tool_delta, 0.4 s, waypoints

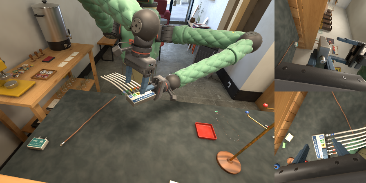R 1 310 394, -13 98 -13, -64 2 77, 78. L 32 382 427, -79 -12 -60, 10 -99 7, 22. Camera 1407, 2 65 76, 100 -3 0

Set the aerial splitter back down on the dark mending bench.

R499501534497501502500 L491486526514502500478
